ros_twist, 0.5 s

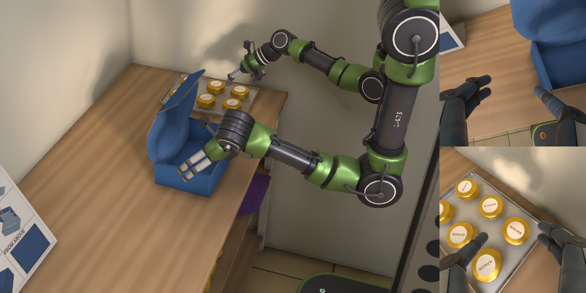R 565 -410 77, 41 -39 -82, -70 -72 -1, 83, tips 0 -50 146, 12 49 147, -12 49 147. L 513 213 161, 61 -2 -79, -30 -93 -21, 71, tips 0 45 145, 12 -44 147, -12 -44 146. Base. Camera 118 1341 1094, 23 -78 -59, -95 -31 4

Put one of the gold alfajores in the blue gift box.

right_twist: {linear: {x: 0.007, y: -0.020, z: -0.019}, angular: {x: -0.01, y: 0.00, z: -0.02}}
right_gripper: {position: 0.083}
right_thumb: {thumb_x: 0.000, thumb_y: 0.000, thumb_z: 0.000}
right_index: {index_x: 0.000, index_y: 0.000, index_z: 0.000}
right_middle: {middle_x: 0.000, middle_y: 0.000, middle_z: 0.000}
left_twist: {linear: {x: 0.000, y: 0.000, z: 0.000}, angular: {x: 0.00, y: 0.00, z: 0.00}}
left_gripper: {position: 0.071}
left_thumb: {thumb_x: 0.000, thumb_y: 0.000, thumb_z: 0.000}
left_index: {index_x: 0.000, index_y: 0.000, index_z: 0.000}
left_middle: {middle_x: 0.000, middle_y: 0.000, middle_z: 0.000}
cmd_vel: {linear: {x: 0.000, y: 0.000}, angular: {z: 0.000}}
